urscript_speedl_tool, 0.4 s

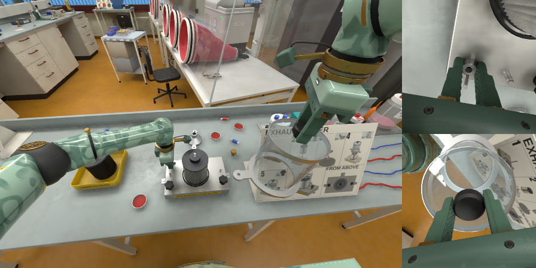R 217 226 229, 0 100 0, 33 0 94, 37. L -133 563 362, -1 100 0, 10 0 -99, 17. Base. Camera 618, 0 72 69, 100 0 0

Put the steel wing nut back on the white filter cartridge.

speedl(in_tool([0.000, 0.000, 0.000, 0.00, 0.00, 0.00]), a=5) # right
rq_move(209) # right
speedl(in_tool([0.000, -0.001, -0.099, 0.00, 0.00, 0.00]), a=5) # left
rq_move(234) # left
set_base([0.000, 0.000, 0.000])
